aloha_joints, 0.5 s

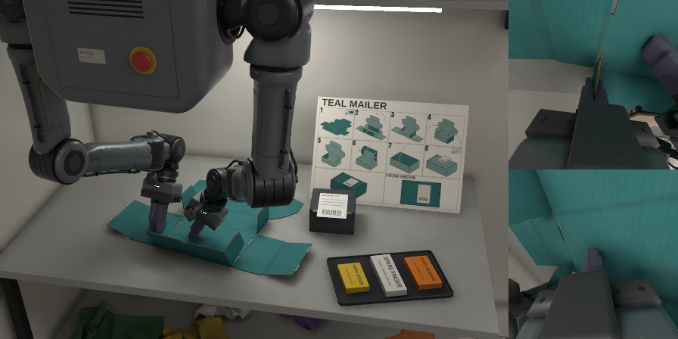R joints -5 -1 -30 69 -27 -45 59, 296 71 15, 6 47 -88, -11 -87 -48, 0. L joints -10 -1 -15 83 1 -102 7, 241 153 57, -48 6 -88, -12 -99 0, 6. Torso joints 667. Base. Camera -949 -537 994, 82 28 -50, 31 -95 -3
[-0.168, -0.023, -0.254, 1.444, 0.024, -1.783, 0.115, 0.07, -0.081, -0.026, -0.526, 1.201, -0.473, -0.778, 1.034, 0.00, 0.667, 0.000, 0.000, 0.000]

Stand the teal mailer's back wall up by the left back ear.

[-0.157, -0.030, -0.246, 1.430, 0.024, -1.785, 0.112, 0.37, -0.072, -0.030, -0.532, 1.172, -0.459, -0.766, 1.026, 0.00, 0.667, 0.000, 0.000, 0.000]
